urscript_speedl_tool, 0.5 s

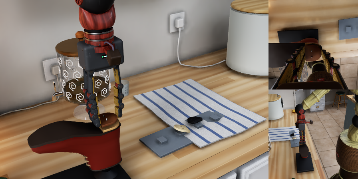R -85 390 694, 0 100 0, 88 0 47, 48. Camera 589, -2 43 90, 100 5 0

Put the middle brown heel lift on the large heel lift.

speedl(in_tool([-0.002, 0.000, 0.019, 0.00, 0.00, 0.00]), a=5)
rq_move(187)
